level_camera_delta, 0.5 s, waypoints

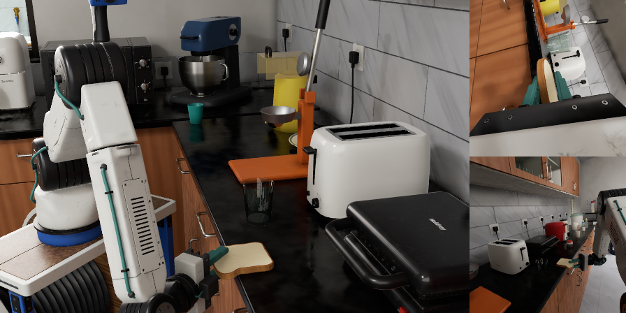R -38 555 985, 53 0 85, 0 -100 0, 28. Camera 560, -1 32 95, 100 2 0

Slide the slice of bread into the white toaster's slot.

R500500500500500500492
